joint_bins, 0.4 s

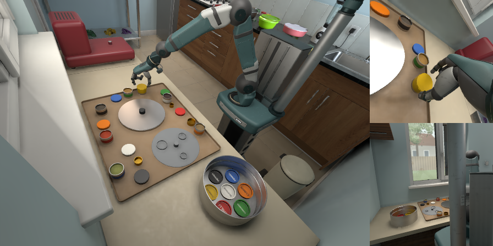R joints 38 21 110 12 -7, 507 -341 64, -4 -6 -100, 84 -55 0, 42, tips 15 8 124, 15 86 125, 6 44 74. Torso joints 488. Base. Camera 815 434 626, -46 -53 -71, -83 54 14

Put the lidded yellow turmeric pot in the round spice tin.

128 132 130 122 128 112 128 128 128 128 128 128 128 128 128 128 128 128 128
